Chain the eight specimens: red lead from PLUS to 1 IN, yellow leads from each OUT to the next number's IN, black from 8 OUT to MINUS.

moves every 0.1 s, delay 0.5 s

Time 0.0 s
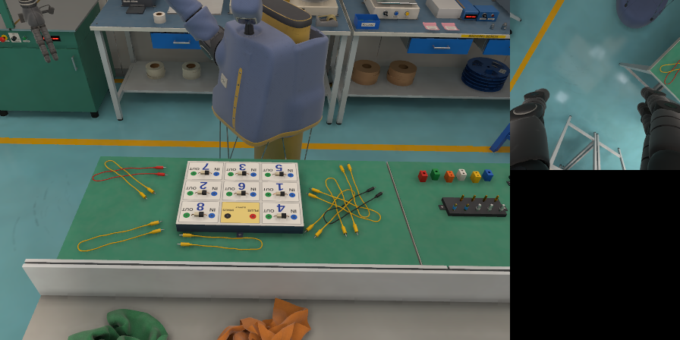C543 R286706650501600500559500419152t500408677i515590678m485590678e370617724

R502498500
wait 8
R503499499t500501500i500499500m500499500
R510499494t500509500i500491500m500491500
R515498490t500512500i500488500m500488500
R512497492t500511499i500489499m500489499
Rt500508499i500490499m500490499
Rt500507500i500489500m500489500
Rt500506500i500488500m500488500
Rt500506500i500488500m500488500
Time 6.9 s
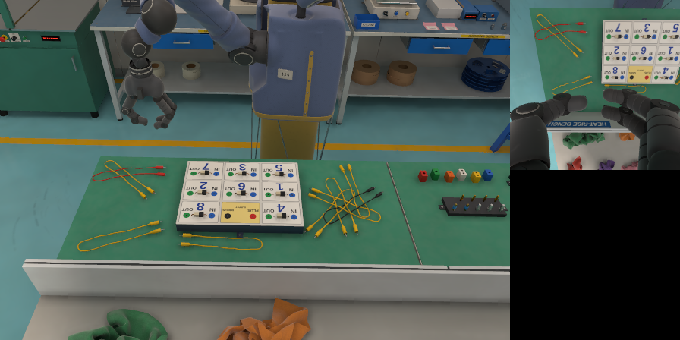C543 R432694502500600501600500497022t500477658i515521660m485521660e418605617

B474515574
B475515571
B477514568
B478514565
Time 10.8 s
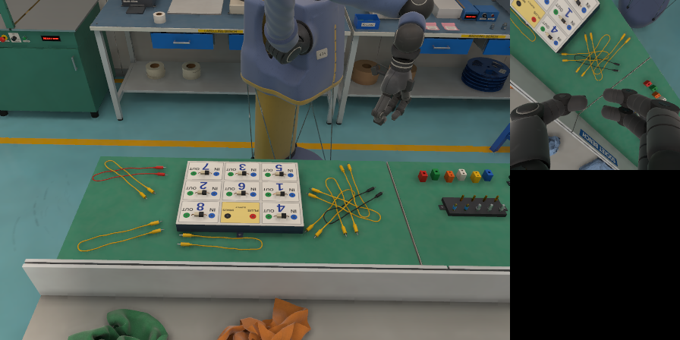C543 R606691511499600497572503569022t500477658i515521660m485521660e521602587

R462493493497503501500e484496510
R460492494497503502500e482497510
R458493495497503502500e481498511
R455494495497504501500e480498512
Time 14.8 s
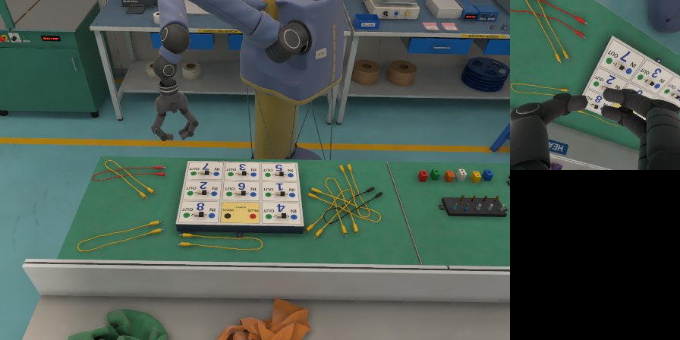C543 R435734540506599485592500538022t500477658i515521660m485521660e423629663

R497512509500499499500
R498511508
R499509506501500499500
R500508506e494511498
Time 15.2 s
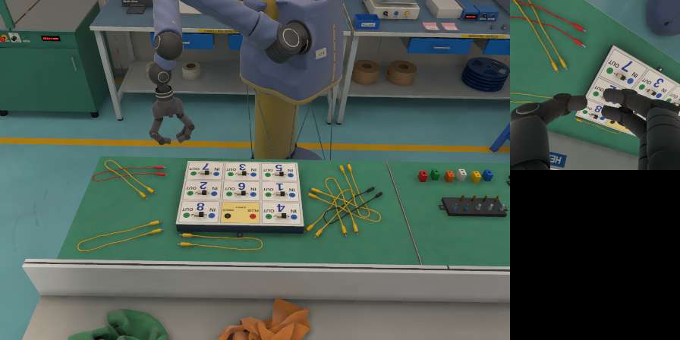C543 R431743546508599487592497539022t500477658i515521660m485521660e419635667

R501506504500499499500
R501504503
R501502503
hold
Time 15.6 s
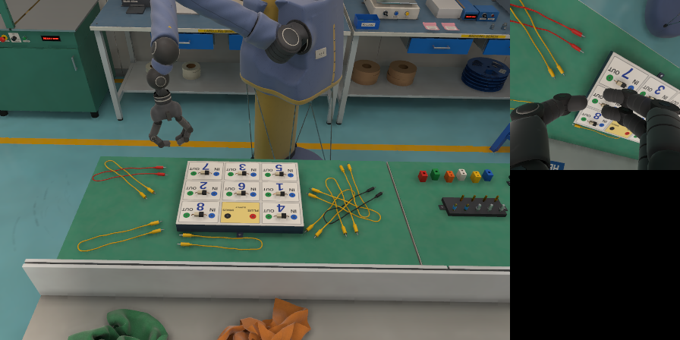C543 R429749549510599487592496540022t500477658i515521660m485521660e416639670

R501499500
hold
hold
hold
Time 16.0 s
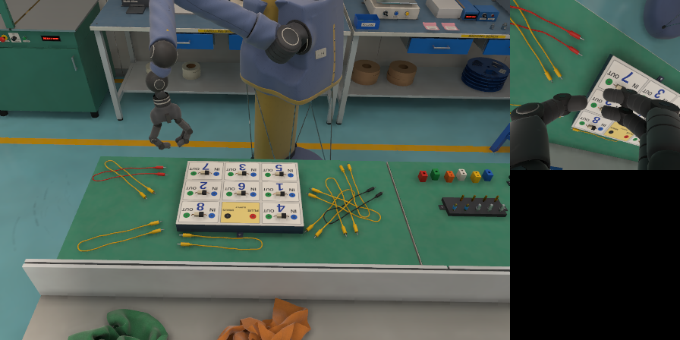C543 R429753551512598487591494540022t500477658i515521660m485521660e414642671

hold
hold
R503499499
hold
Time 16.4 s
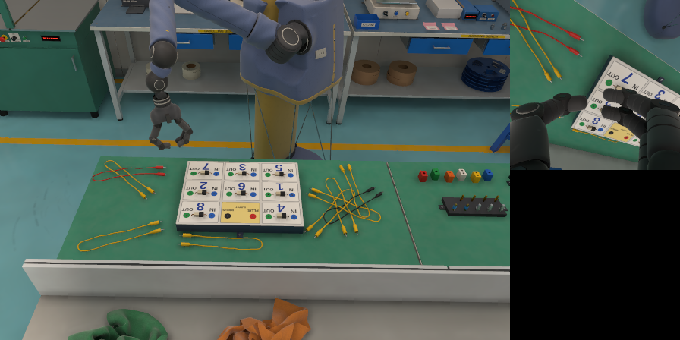C543 R429753552512598487591494540022t500477658i515521660m485521660e414642672

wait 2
R495504502500498499500
R487511505500494498500
R478519508499488496500
R472525509498483494500
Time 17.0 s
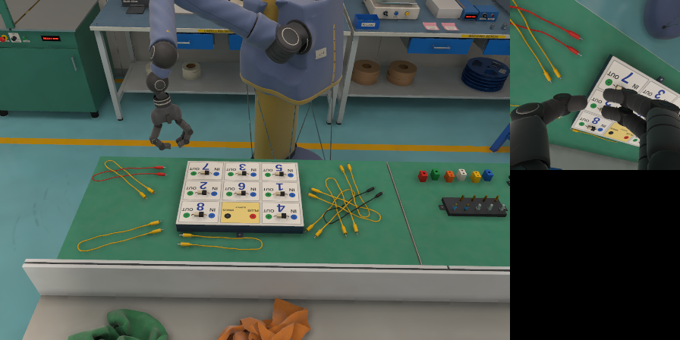C543 R429753551512598487591494540022t500477658i515521660m485521660e414642671

R472529510497480493500
R475530509496479493500
R481533507496479493500
R486536505495480493500
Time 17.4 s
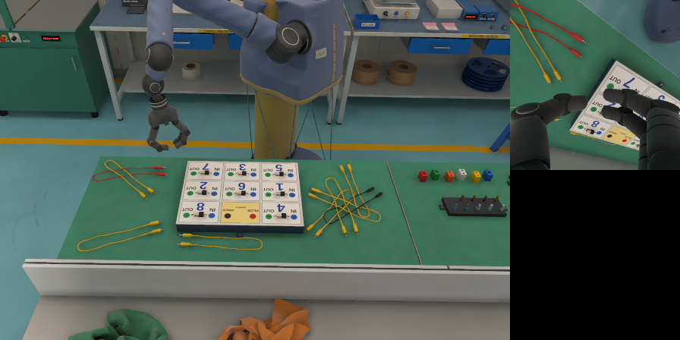C543 R425757553515598488588492547022t500477658i515521660m485521660e414643671

R491537503495483494500
R496533502495486495500
R499523501497491497500e494519485
R501513501499496499500
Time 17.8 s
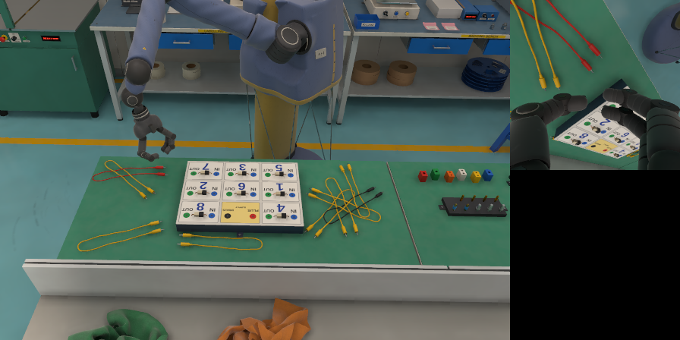C543 R413771557530595491568485572022t500477658i515521660m485521660e411648671

R502505500499499500500
hold
hold
hold
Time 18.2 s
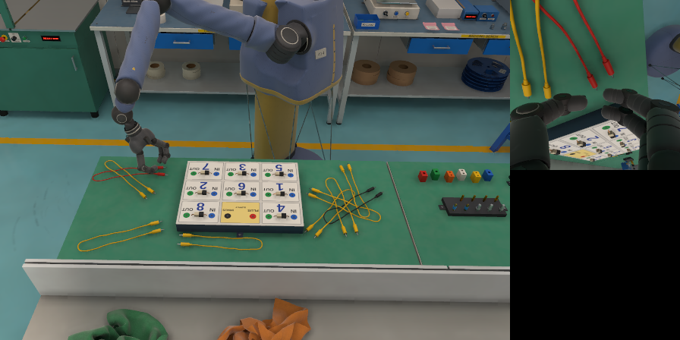C543 R409786558541591493547485587022t500477658i515521660m485521660e408655663

hold
hold
R501502500500498500500
R501507499500497500500
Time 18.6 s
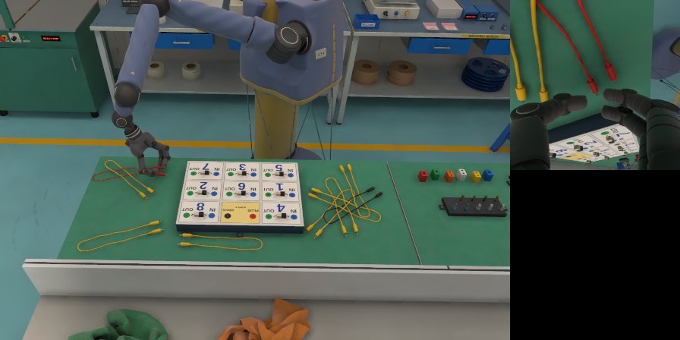C543 R410789558542590493545486588022t500477658i515521660m485521660e407658663

R501511498501497500500
R501513497501497501500
R501510493500498501500
R500504488
R500500487
R501499489
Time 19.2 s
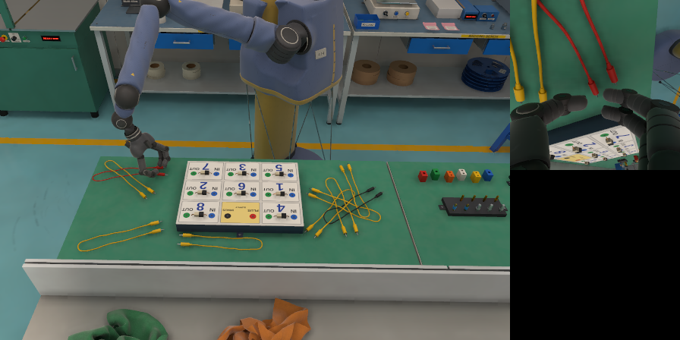C543 R409791558542590494543486589022t500477658i515521660m485521660e407659661

R501500494
R501501499
hold
hold
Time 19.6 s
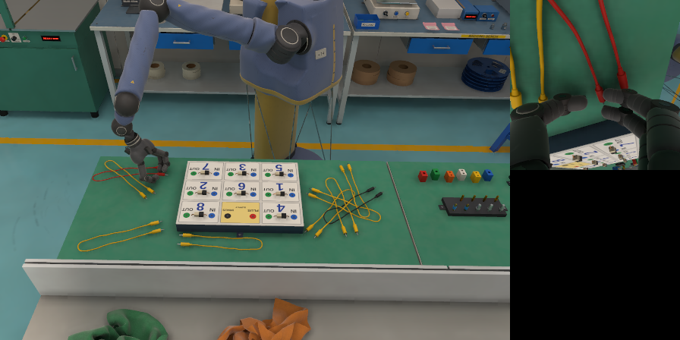C543 R409795555542591496540485590022t500477658i515521660m485521660e407661655

hold
R501499501500503500500
R502499503500505500500
R502498504499506500500
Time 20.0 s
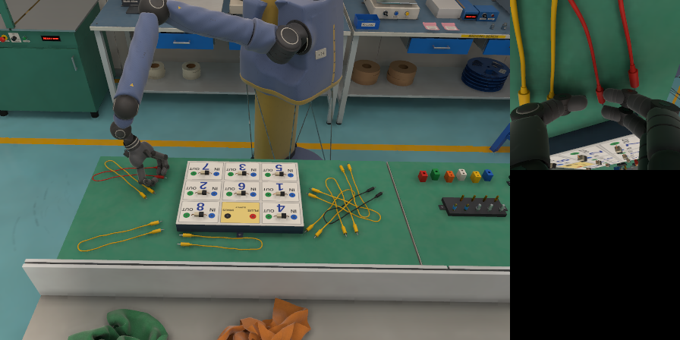C543 R409796552542591496540485590022t500477658i515521660m485521660e408662652

R501499504499506500500
R501500502500504500500
R502501500
hold
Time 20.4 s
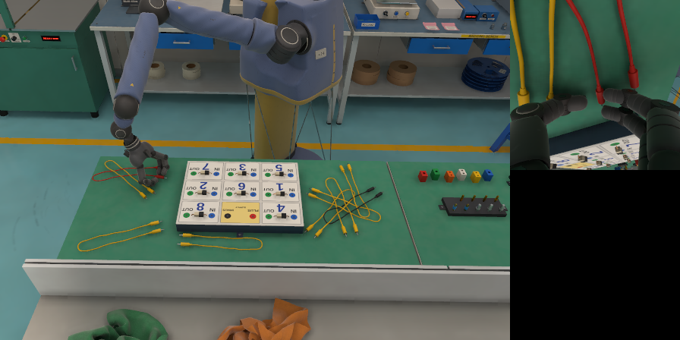C543 R409796552542591495542485589022t500477658i515521660m485521660e407662653

hold
Rt500504500i500496500m500496500
Rt500505500
Ri500495500m500495500
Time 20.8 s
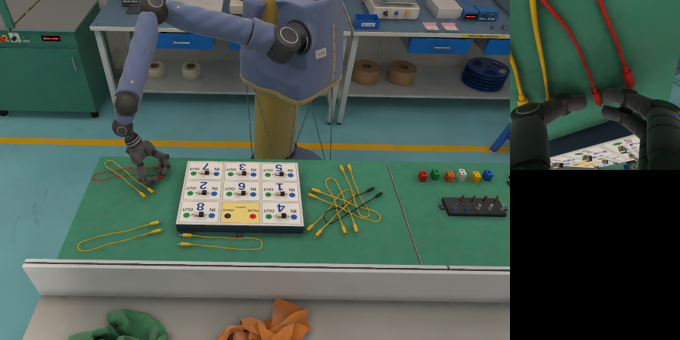C543 R409796553541591491549486586022t500477658i515521660m485521660e406664658

Rt500503500i500495500m500495500
Rt500503500i500495500m500495500
R501499500t500503500i500495500m500496500
Rt500504500i500495500m500496500
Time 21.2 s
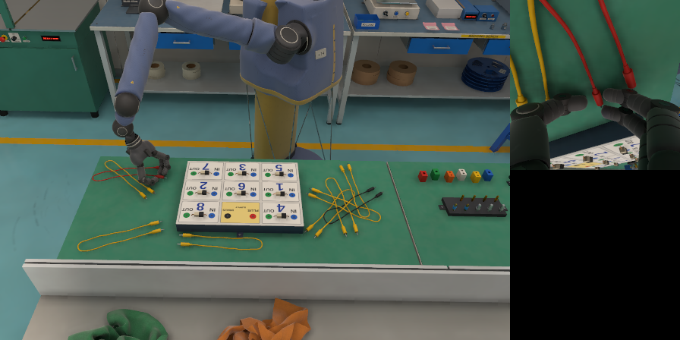C543 R409797553541591491549486586021t500478658i515521660m485521660e406664659

Rt500504500i500499500m500496501
Rt500499500i500501500m500496501
Rm500496501
Rt500502498i500498499m500501500
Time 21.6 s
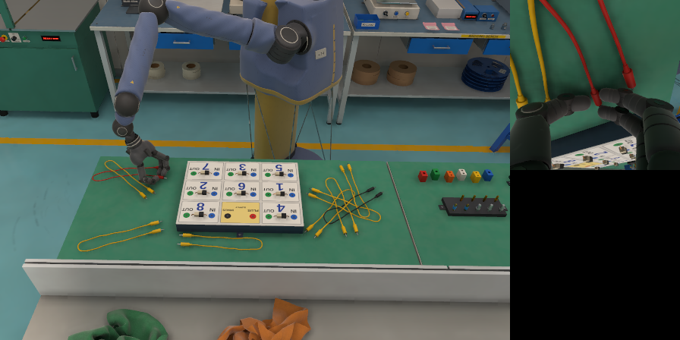C543 R409797553541591491549486586010t500483658i515515660m485515659e406664659

Rt500506497i500495498m500500499
Rt500508496i500493497m500498498
Ri500494498
Rt500507496i500493497
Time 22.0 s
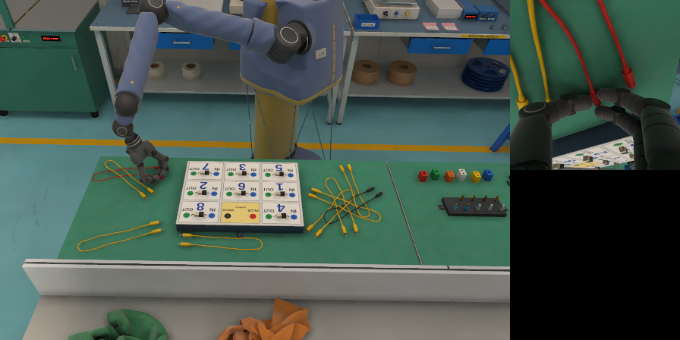C543 R409797553541591491549486586004t500485659i515513660m485510659e406664658

Rt500506497
Rt500507496
R501498500i500492497
R501490500t500512492i500488494m500495497
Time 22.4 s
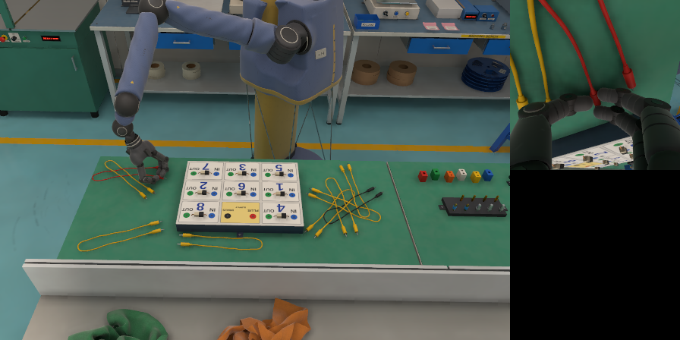C543 R409797553541591492549486586002t500486658i515513660m485507658e406664658

R500479500t500510494i500489495m500496498
R496463499t500509495m500498500e505486500
R492448498501502500500t500510494i500488494e508479499
R484440496503506502500i500487494m500500501e512472496
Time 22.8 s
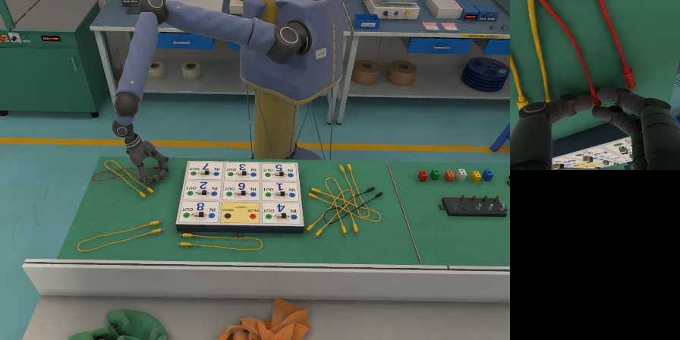C543 R409797553541591492549486586001t500486659i515513660m485506658e406664658

R479439494504510503500t500511493i500486493m500498500
R477439493505513504500t500512491i500485491m500497499
R476439494506515505500t500513491i500485491m500496497
R476439494506517505500
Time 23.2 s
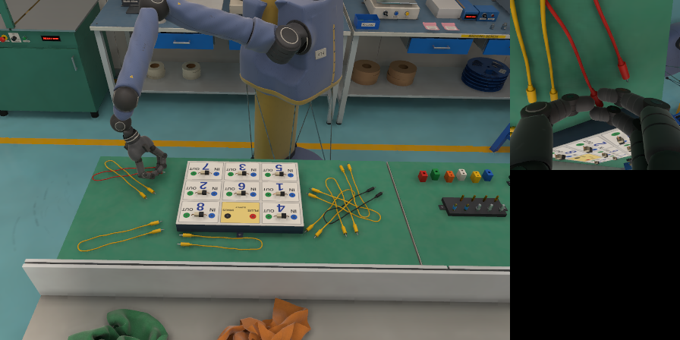C543 R408788553541591491549486586000t500488658i515513660m485503656e407659660

R476439494506518506500m500497498
R477440494505519506500
R480441494505520506500
R480440495505521507500
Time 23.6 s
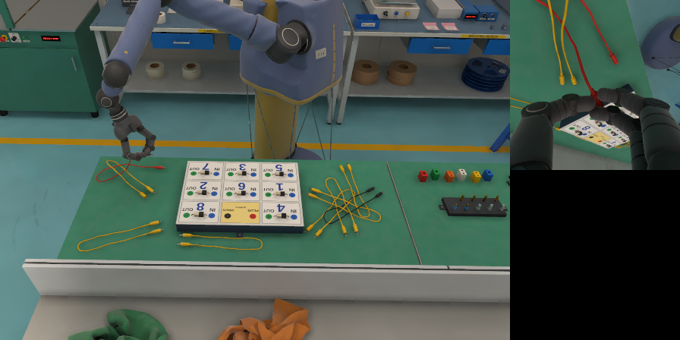C543 R399762551536593491562484577000t500489658i515512660m485502656e413645661

R482439495504521507500
R484439496503521507500e521481477
R485438496502522507500e522481474
R488438497502521506500
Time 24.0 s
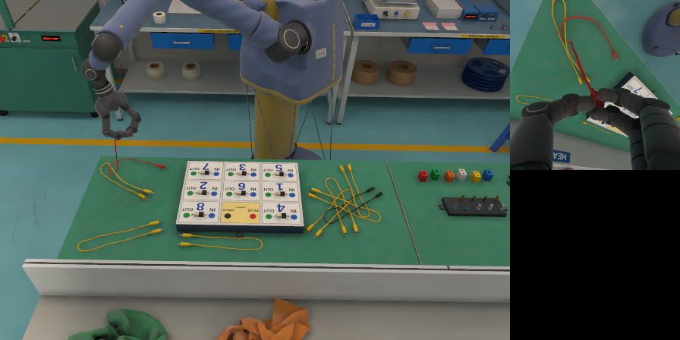C543 R387735548525596490581485556000t500489658i515512660m485502656e422631657

R491437498501521506500
R493436498500520507500
R494436498500519506500
R496444499500515505500
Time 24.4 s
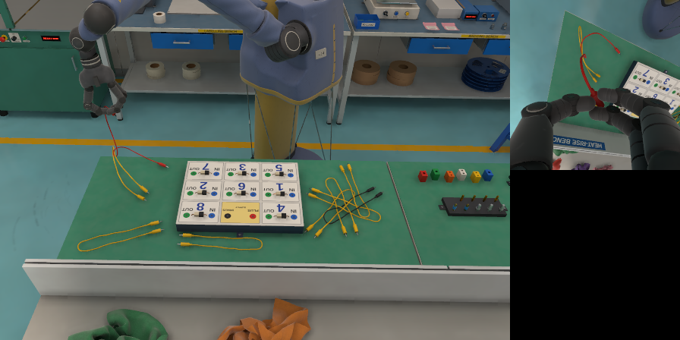C543 R378709546511599490596491526000t500489658i515512660m485502656e433619651

R496452498500512504500
R495455499499511503500e531497455
R495456499499510503500e534496457
R496455501499508503500e533497460
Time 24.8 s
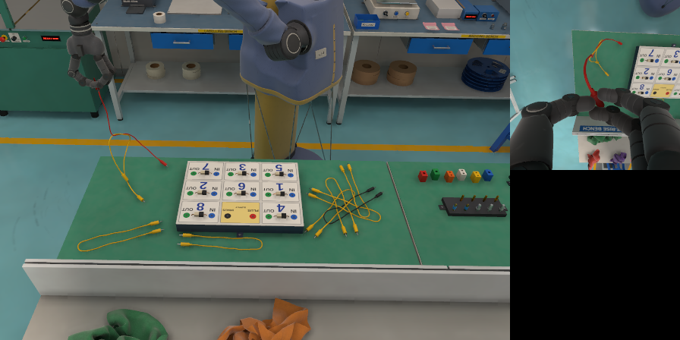C543 R372677544497599489599502490000t500489658i515512660m485502656e449606639

R496454501499507503500e525504463
R495454501e515511463
R495460500500501501500
R496472501
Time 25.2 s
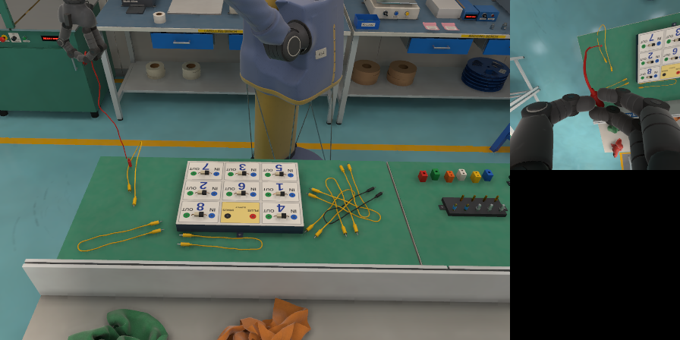C543 R370658543491599489596506473000t500489658i515512660m485502656e460603628

R498485500
R500495495
R501502485
R503509471
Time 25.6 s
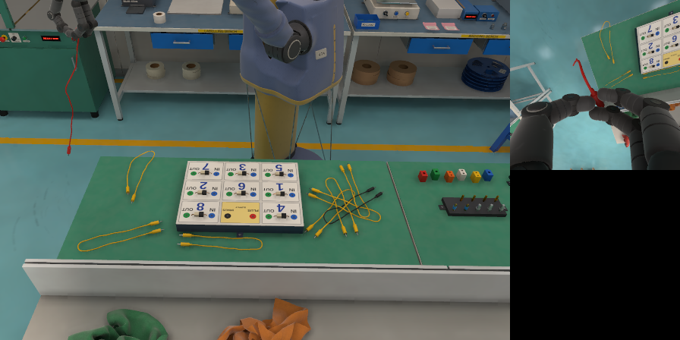C543 R368638543486599490592509463000t500489658i515512660m485502656e473602613

R504516460
R504527459
R503537464
R503543473
